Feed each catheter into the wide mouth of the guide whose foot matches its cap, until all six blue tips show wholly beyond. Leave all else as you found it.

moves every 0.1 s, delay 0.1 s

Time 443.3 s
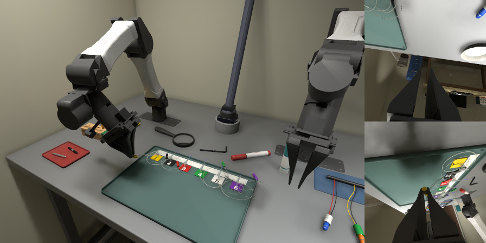C528 R462592370564577494525487596007 L555576326461575447584506446014

R497491511500504500500
R497490512
R499489513500503500500
R503490512501502500500
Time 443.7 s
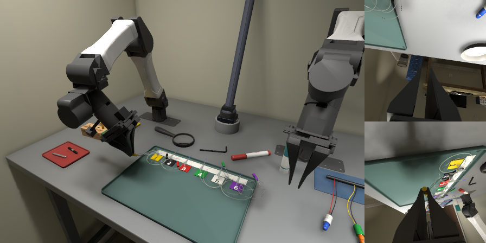C528 R462592372564577493527486595007 L555576326461575447584506447014

R506492512501501500500
R508494512502500499500
R508495511
R506495509
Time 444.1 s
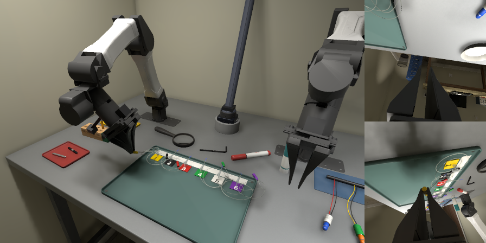C528 R463591374564577494527485595007 L555576326461575447584506447014

hold
hold
hold
hold
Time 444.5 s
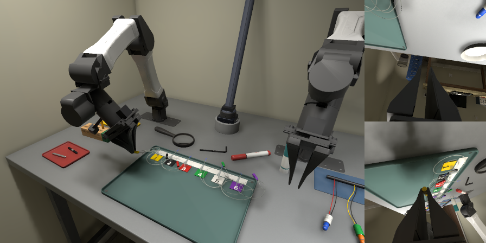C528 R463592375564576495527484595007 L555576326461575447584506447014

R505493505500500500500
R506493506
R507493507
R508493507
R509493507500499500500
hold
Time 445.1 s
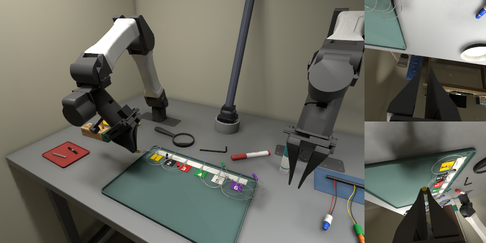C528 R464592376564576495526484595007 L555576326461575447584506447014

hold
R505493504500500500500
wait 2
R505494505
R505495506501500500500
R506496508
R506496508502500499500
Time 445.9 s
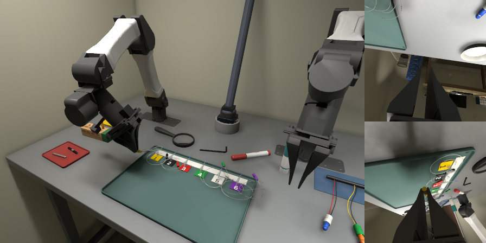C528 R465592377565576496525483595007 L555576326461575447584506447014

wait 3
R504504506504501499500
R504512507507501498500
R505516509508501497500
R506519510509501497500
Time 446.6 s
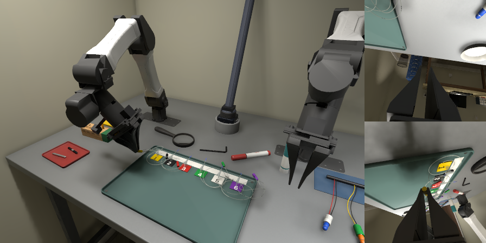C528 R465592377565576497525482595007 L555576326461575447584506447014

R508520510509500497500
R508519509509500497500
R509516508
R509515508507499498500
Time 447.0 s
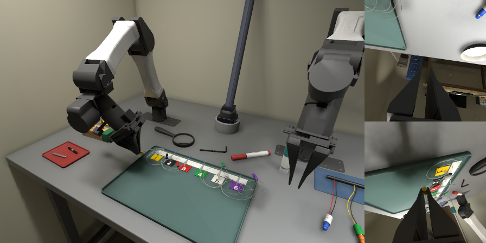C528 R466595379566575501525477594007 L555577326461575447584506447014

R510514508507499498500
R510513507507499498500
R509513508
R508512508506500498500
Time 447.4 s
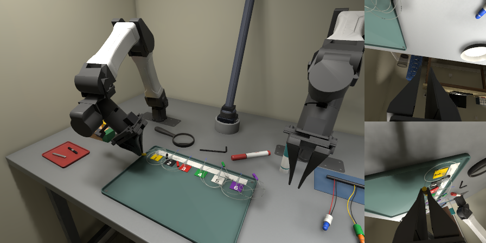C528 R467597380567575504523475594007 L555577326461575447584506447014

R507511508506500498500
hold
hold
hold
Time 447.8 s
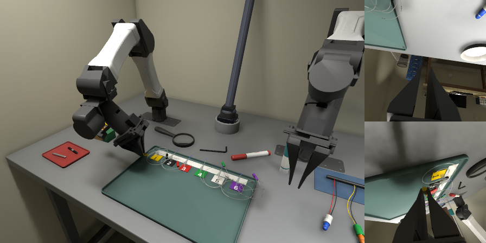C528 R468598380567574505522473594007 L556577326461575447584506447014

hold
R504503504500504501500
R504498505497507502500
R505497506495509504500
R504492504492510505500
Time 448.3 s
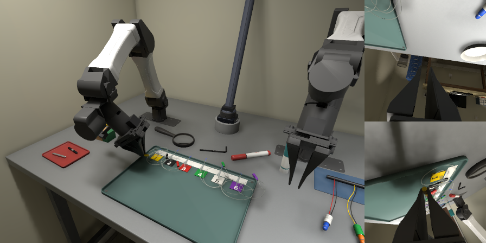C528 R469599382567574506524471593007 L556577326461575447584506447014

R501492501491510507500
R500497501492509508500
R499502502494509508500
R498504501495509508500
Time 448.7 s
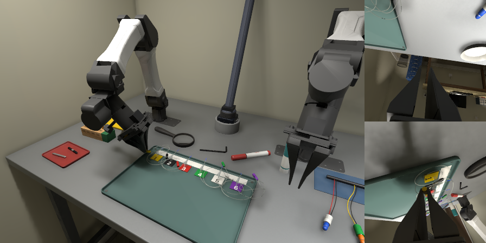C528 R470598385564576497532476592007 L556577326461575447584506447014

R497503499495509508500
R496501498495509509500
R497501498495509509500
R497501499496509508500
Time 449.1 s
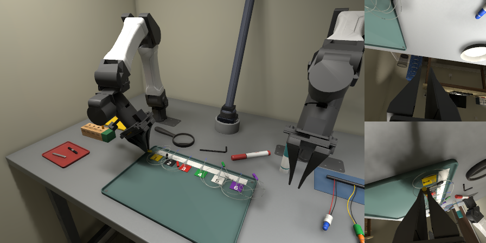C528 R470599387561579491540480590007 L556577326461575447584506447014

R497501499496509508500
R496502499497509508500
R496502499497509508500
R497502500497509508500
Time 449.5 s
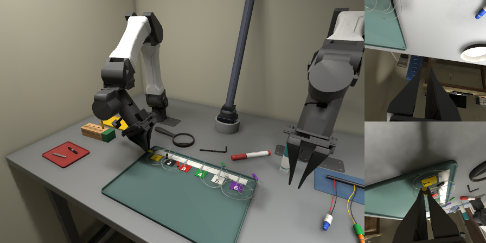C528 R470600388556582486546483587007 L556577326461576447584506447014

R496501500496509507500
R496501500496509507500
R496501499496509507500
R496501499496509506500
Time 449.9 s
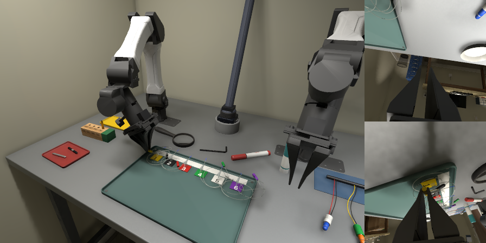C528 R470601389552584482553486584007 L556577327461576447584506447014

R496502499496509506500
R496502499496510506500
R496502499496510506500
R497501499496509506500
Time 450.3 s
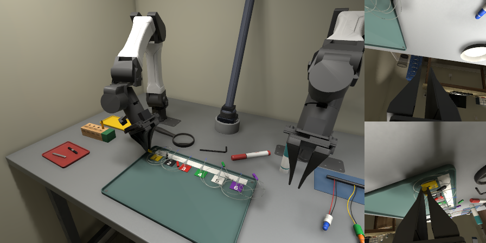C528 R470602390547585477559489580007 L556577327461576447584506447014

hold
R496499497497506504500
R496499497497504503500
hold
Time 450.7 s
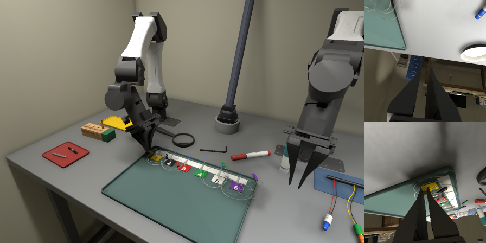C528 R470602390544586473564491577007 L556577327461576447584506447014

hold
hold
R498500499498504504500
R499501500498507505500
R500502501497509506500
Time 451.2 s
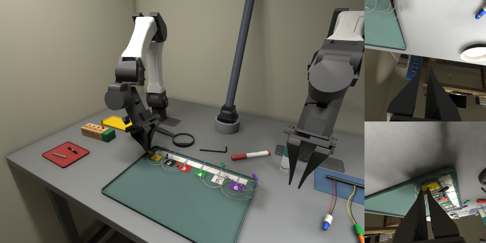C528 R470603390543586472565492576007 L556577327461576447584506447014

R500503502496510507500
R498503501495510507500
R497503499495510507500
R496503498494510507500
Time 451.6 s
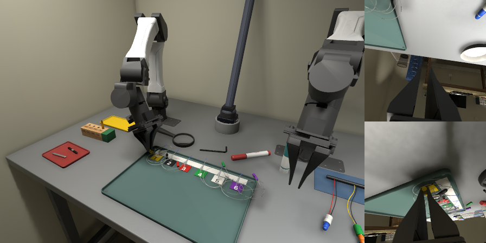C528 R471604392538587470569495572007 L556577327461576447584506447014

R496503496494510506500
R496503497494510506500
R496503496495510506500
R497503496495509506500
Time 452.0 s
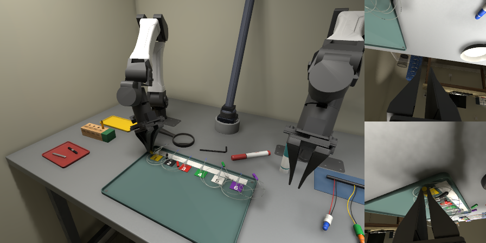C528 R471605392533588465574499567007 L556577327461576447584506447014

R497502496495509505500
R497501496
hold
hold
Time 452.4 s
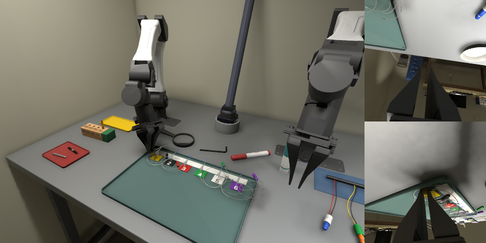C528 R471607393528588462578503563007 L556577327461576447584506447014

hold
hold
hold
hold
R499499499498502502505
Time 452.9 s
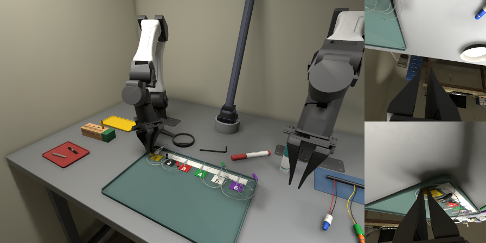C528 R470607392526588460579504561007 L556577327461576447584506447014

hold
hold
hold
hold
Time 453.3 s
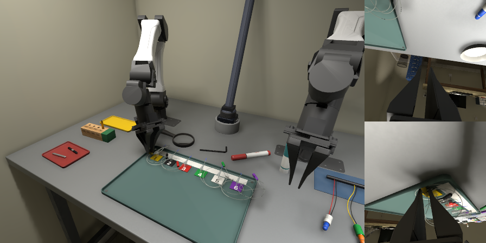C528 R470607392526588460579504561012 L556577327461576447584506447014

hold
hold
hold
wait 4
R498488498498501500500
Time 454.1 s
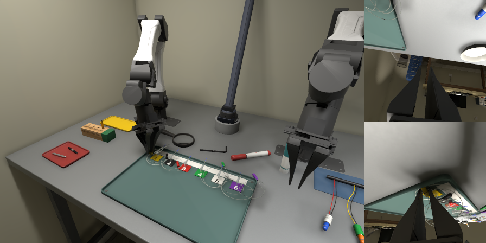C528 R470607392526588460579504561012 L556577327461576447584506447014

R498478498499500499500
R495468499499500498500
R491458500499501499500
R481451502499507500500
R474449506501514501500
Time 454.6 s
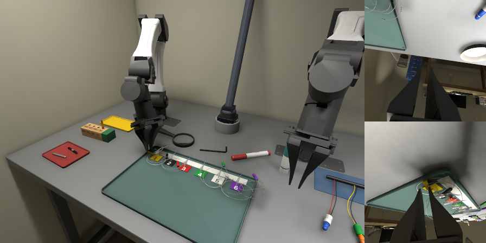C528 R469602391525588459580504559012 L556577327461576447584506447014

R465452503500526501500
R458457497498538501528
R452464495497550500500
R450469495496558499500
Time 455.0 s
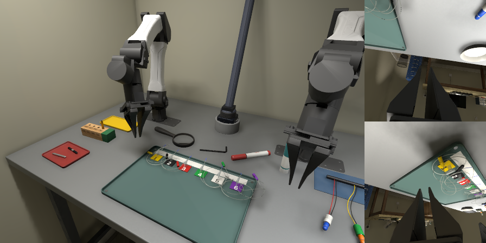C528 R461589389517586453589507545021 L556577327461576447584506447014

R450472495494560498500
R453473494491559497500
R459475493490551498500
R466476491489542499500
